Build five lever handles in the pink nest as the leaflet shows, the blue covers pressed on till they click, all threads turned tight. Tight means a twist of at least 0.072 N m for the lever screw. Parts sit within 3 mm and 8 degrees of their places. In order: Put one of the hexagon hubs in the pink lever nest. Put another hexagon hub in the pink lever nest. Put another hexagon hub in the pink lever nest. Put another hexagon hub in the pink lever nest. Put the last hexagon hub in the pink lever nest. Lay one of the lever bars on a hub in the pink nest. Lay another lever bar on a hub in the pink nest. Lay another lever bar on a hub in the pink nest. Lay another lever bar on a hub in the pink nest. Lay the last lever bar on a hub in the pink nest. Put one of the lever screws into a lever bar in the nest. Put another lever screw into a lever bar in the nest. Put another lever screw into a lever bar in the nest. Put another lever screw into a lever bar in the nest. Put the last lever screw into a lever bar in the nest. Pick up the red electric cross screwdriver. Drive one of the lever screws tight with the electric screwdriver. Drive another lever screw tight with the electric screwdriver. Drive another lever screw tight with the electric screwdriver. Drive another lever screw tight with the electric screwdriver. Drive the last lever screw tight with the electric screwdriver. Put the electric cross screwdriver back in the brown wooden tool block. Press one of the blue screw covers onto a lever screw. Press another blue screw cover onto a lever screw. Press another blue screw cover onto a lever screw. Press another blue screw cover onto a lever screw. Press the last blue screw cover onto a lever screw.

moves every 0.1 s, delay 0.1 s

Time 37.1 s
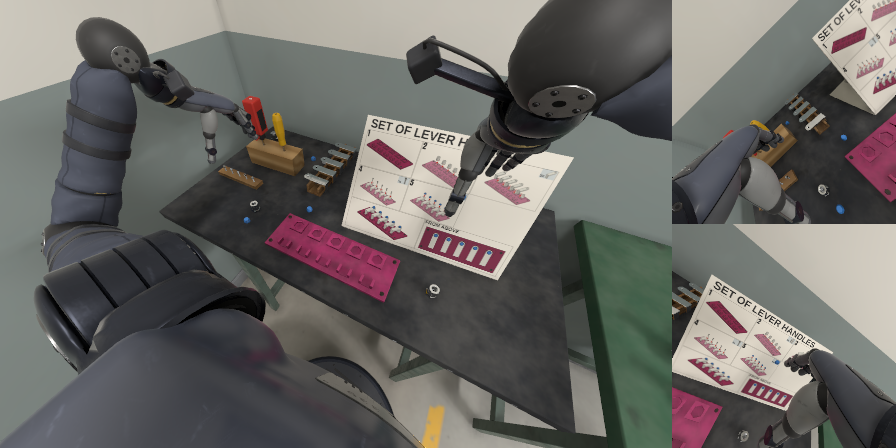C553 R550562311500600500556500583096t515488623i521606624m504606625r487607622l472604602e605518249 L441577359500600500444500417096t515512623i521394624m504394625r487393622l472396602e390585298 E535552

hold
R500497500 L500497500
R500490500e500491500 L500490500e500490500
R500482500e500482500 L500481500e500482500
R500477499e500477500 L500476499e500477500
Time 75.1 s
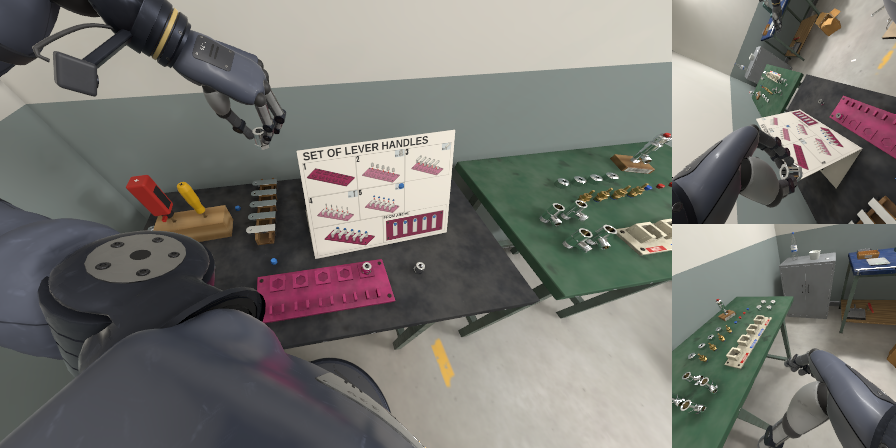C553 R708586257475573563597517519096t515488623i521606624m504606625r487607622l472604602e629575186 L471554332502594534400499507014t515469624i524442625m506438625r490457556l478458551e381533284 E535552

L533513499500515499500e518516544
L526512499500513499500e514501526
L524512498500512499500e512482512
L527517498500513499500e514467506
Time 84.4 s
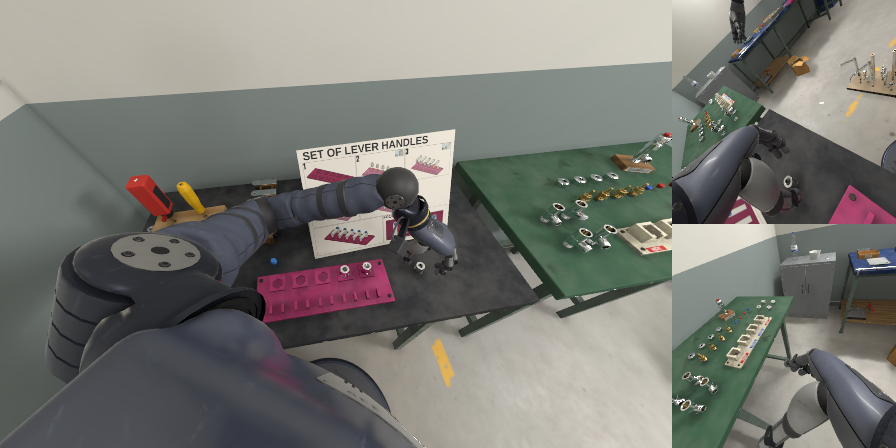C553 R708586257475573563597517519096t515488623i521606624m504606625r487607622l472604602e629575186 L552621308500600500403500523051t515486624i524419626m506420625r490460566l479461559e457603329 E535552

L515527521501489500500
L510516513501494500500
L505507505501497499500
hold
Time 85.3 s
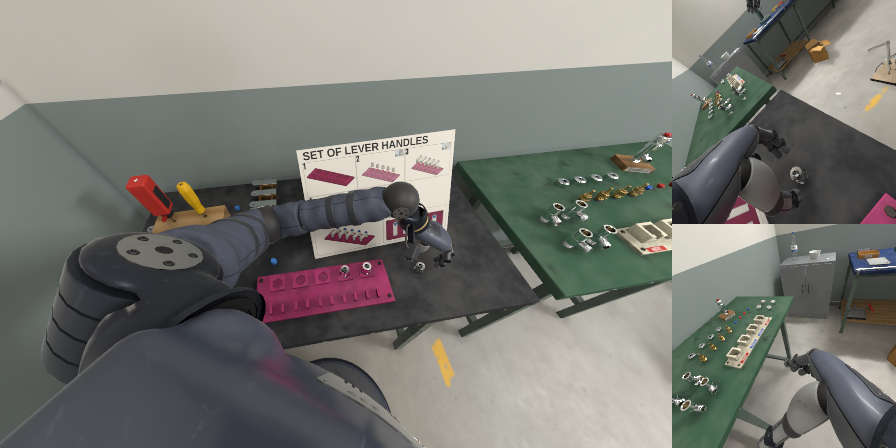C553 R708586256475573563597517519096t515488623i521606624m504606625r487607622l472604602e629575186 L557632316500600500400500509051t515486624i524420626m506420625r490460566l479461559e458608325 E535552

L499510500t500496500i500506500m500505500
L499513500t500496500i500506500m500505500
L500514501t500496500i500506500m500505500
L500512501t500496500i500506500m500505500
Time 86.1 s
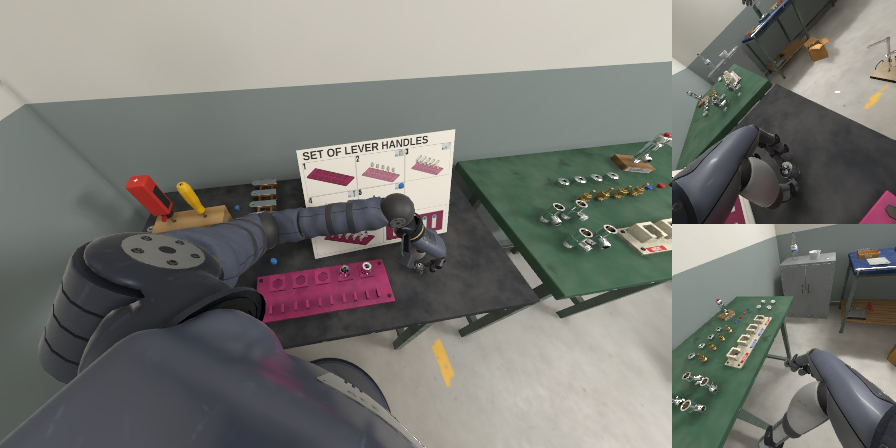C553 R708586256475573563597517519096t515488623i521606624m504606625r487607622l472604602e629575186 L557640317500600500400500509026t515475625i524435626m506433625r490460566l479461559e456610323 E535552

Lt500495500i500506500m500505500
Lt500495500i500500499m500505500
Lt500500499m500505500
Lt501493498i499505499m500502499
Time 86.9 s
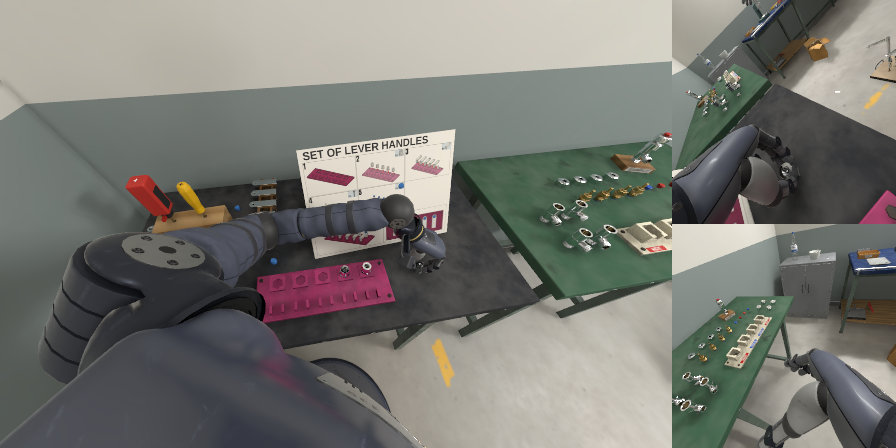C553 R708586256475573563597517519096t515488623i521606624m504606625r487607622l472604602e629575186 L557640317500600500400500509015t515470624i524441626m507439625r490460564l479461558e456610323 E535552

L500499500t502487497i498507498m499505498r500500497
L500493500r500500497l500500498
L497487500499502500500t502487496r500500497l500500498
L484483499499509500500t502487496i499509497l500500498
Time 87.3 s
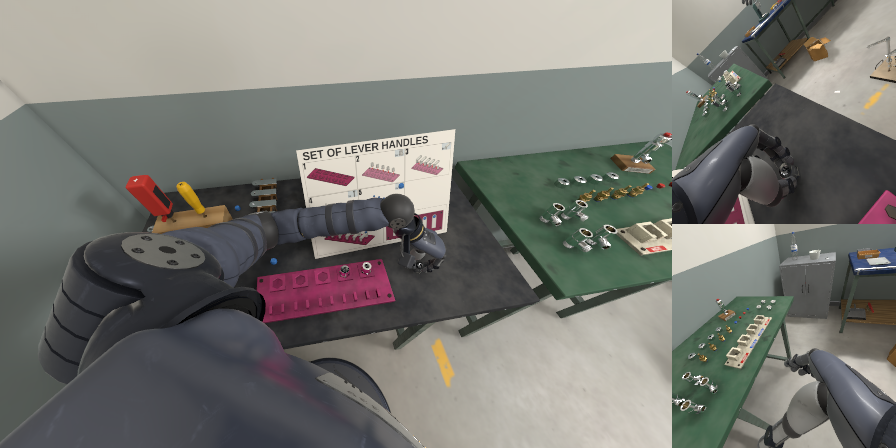C553 R708586256475573563597517519096t515488623i521606624m504606625r487607622l472604602e629575186 L557639317500600500400500509015t515470624i524440626m506439625r490460560l479461555e456610323 E535552

L469481497500518500500r500499497l500499498
L456478494500525500500t502485496i498510497m500506498
L449476492500530500500t502483495i498510496m500507497l500499499
L448476491500532500500r499499499l500499499
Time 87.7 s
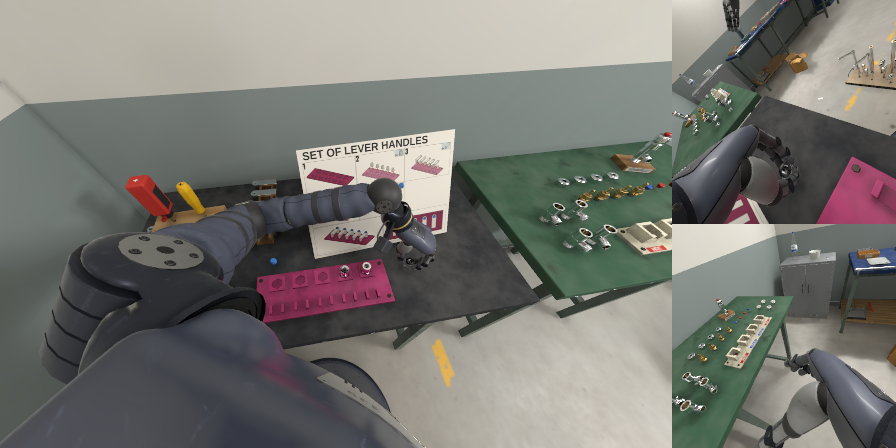C553 R708586256475573563597517519096t515488623i521606624m504606625r487607622l472604602e629575186 L546631315500600500405500532014t515469624i524440626m506439625r491459557l479460552e447604327 E535552

L449479491499534500500
L446486493499534500500r499499499l500499499
L442493495499532500500
L440504496499528500500
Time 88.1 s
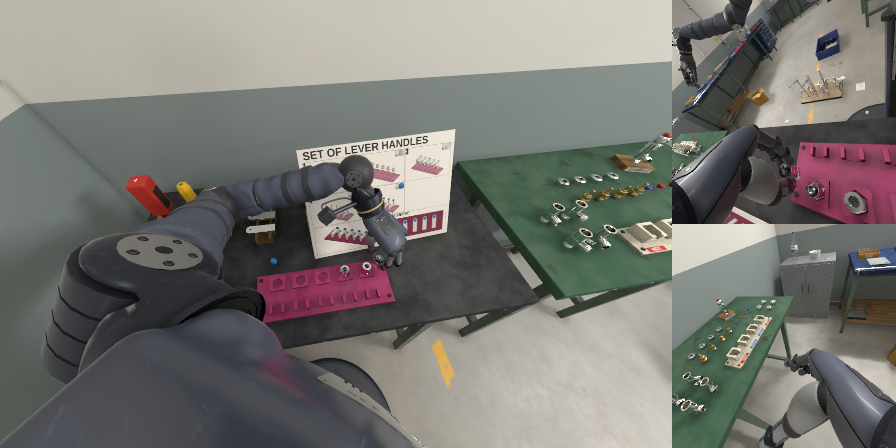C553 R708586256475573563597517519096t515488623i521606624m504606625r487607622l472604602e629575186 L523623311501600501431500573014t514469624i524441625m506439625r490458556l478459551e433596329 E535552

L441514497500524501500
L448522497500518501500
L459524498499512501500
L473520498499507501500
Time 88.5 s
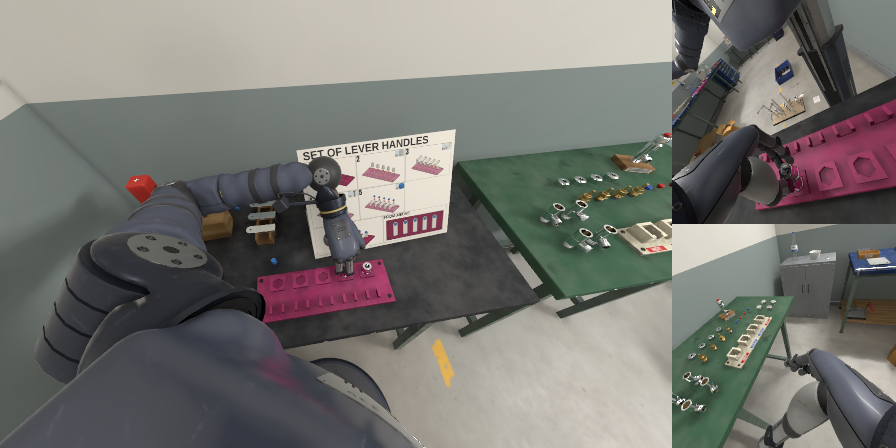C553 R708585256475573563597517519096t515488623i521606624m504606625r487607622l472604602e629575186 L499628310501600501460500592014t514469624i524441625m506439625r490458556l478459551e416589325 E535552

L485514499500504501500
L493507500
L498502500
hold
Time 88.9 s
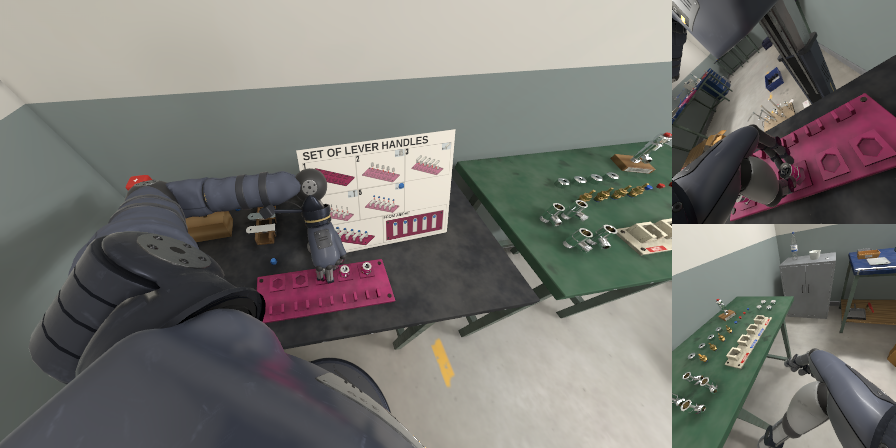C553 R708586257475573563597517519096t515488623i521606624m504606625r487607622l472604602e629575186 L491634309500600500467500594014t514469624i524441625m506439625r490458556l478459551e409586322 E535552

hold
L500501500500495501500
L500502501499490503500
L500503501499492502500
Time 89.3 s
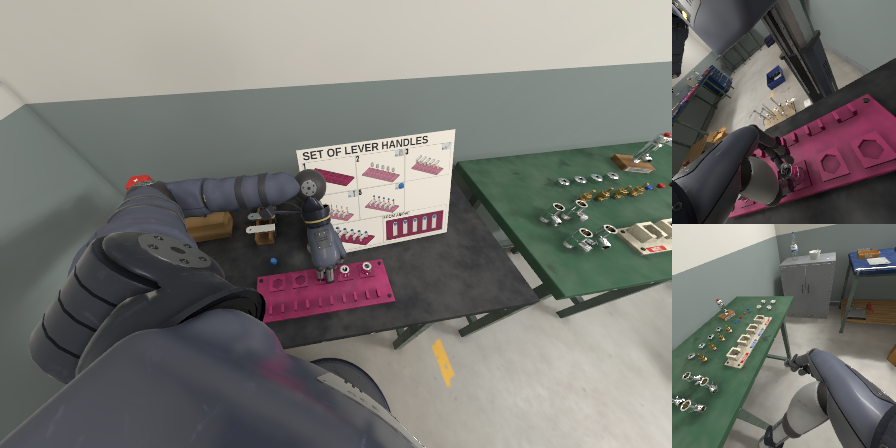C553 R708586256475573563597517519096t515488623i521606624m504606625r487607622l472604602e629575186 L491635309499600500463500593014t514469624i524441625m506439625r490458556l478459551e409586321 E535552

L500503500
L500504500t504483495i498511496m500506498r500499500
L500504500
L500504500
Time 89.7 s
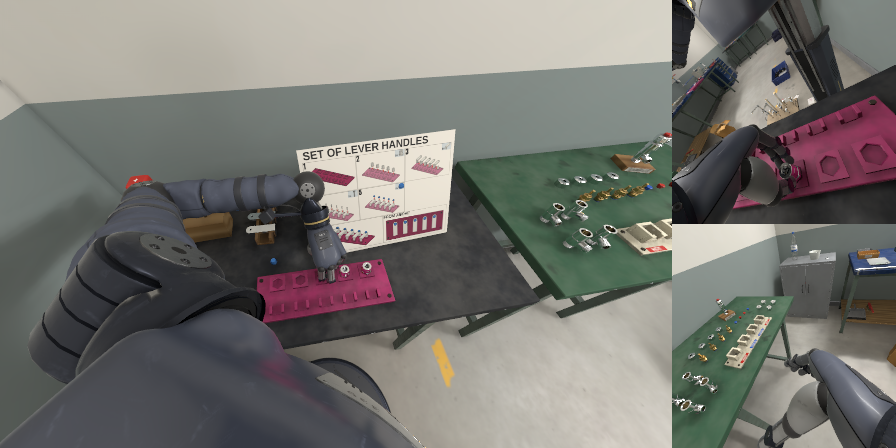C553 R708586256475573563597517519096t515488623i521606624m504606625r487607622l472604602e629575186 L491636310498600499458500591014t515469624i524441625m506439625r490458556l478459551e408586321 E535552

L500504500
L499503500
hold
hold
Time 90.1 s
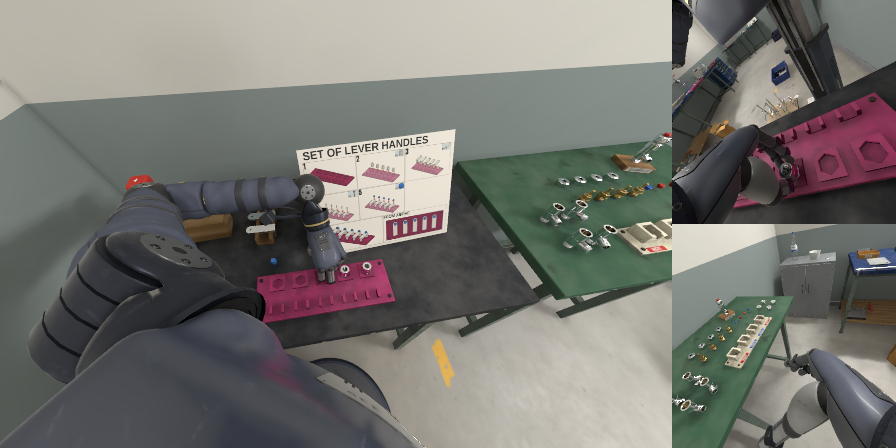C553 R708586256475573563597517519096t515488623i521606624m504606625r487607622l472604602e629575186 L491638310498600499458500591014t515469624i525441625m506439625r490457556l478459551e408586320 E535552

hold
Lt501491498i498506498m500503499
L500499500t499500500i500501500m500501500
L500498500t500501500i500498500m500498500
Lt501502500i500497500m500497500
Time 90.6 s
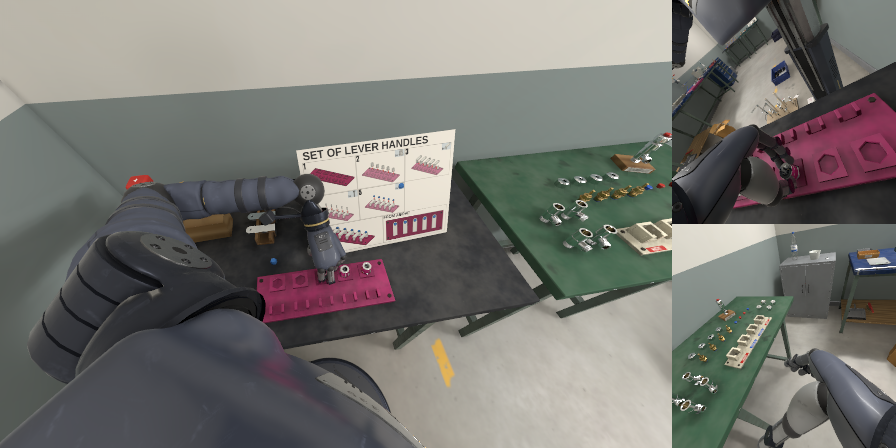C553 R708586256475573563597517519096t515488623i521606624m504606625r487607622l472604602e629575186 L491638310498600499458500591016t514471625i525440626m506439625r490457556l478459551e408586321 E535552

L500499500t501503500i500496500m500496500
L500498500t500507500i500490500m500492500r500501502l500501501
L500494500t500506500r500500504l501503503
L499489500500501500500t500503500i499493500m500495500r500501504l501502505
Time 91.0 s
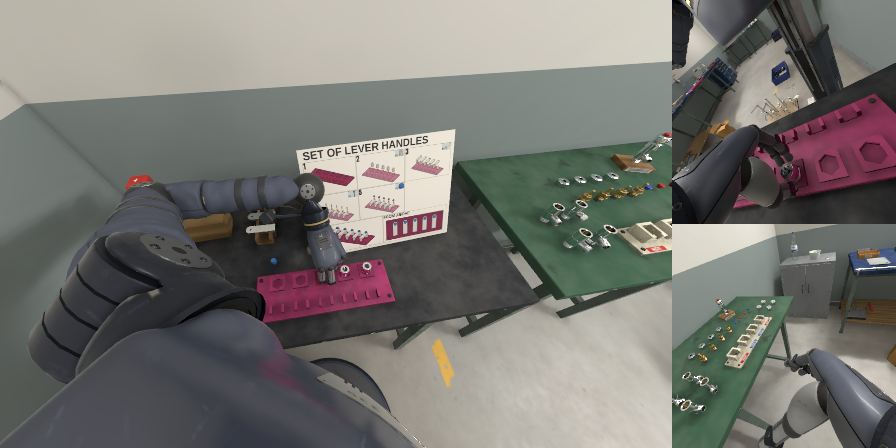C553 R708586256475573563597517519096t515488623i521606624m504606625r487607622l472604602e629575186 L491637310498600499458500591028t515476625i525433626m506432625r490458557l478459552e408586321 E535552

L495484503501505500500i499498500r500502506
L490480506501509499500r500502505l500500502
L483479510500512498500r500501504l500499503
L478480512499513499500
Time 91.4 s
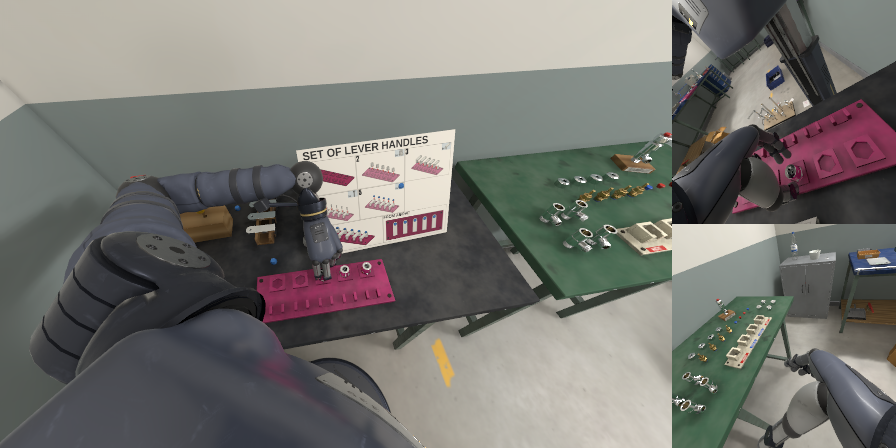C553 R708586256475573563597517519096t515488623i521606624m504606625r487607622l472604602e629575186 L488629311499600500467499594033t515478625i524429626m506429625r490460564l478461556e408583322 E535552

L481485511500509499500r500500502l500500502
L488491508500505500500l500500501
hold
L499499501l501500501
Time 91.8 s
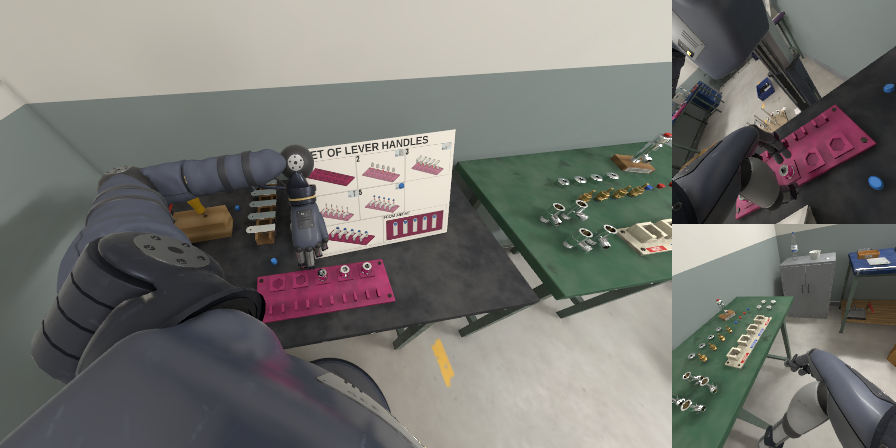C553 R708585256475573563597517519096t515488623i521606624m504606625r487607622l472604602e629575186 L481624315500600500478500598033t515478625i524429626m506429625r490460566l478461559e404577321 E535552

hold
L499500500
B500500501
B500500506
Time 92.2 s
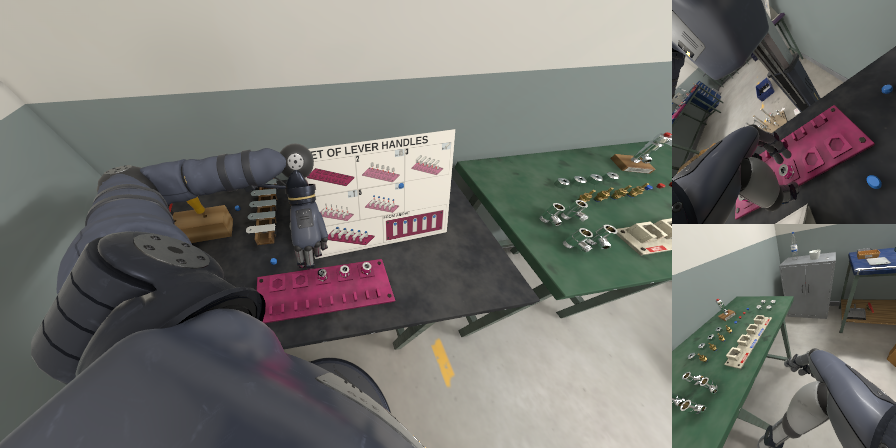C553 R708586256475573563597517519096t515488623i521606624m504606625r487607622l472604602e629575186 L481624315500600500478500598033t515478625i524429626m506429625r490460566l479461559e404577321 E535552

B500500516
B500500528
R499500502 B500500540
B500500550
